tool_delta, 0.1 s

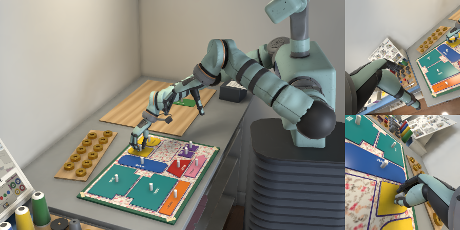R -128 858 1441, 0 100 0, -84 0 -54, 11, tips 12 28 106, 20 52 106, 5 52 106. L 34 513 1060, 0 100 0, 99 0 -12, 81, tips 13 10 103, 18 -89 104, 3 -90 105. Base. Camera 885, 0 44 90, 100 0 0

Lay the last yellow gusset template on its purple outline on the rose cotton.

R499498482500500500518t500491499i500509500m500509500 L500500500 B500500500
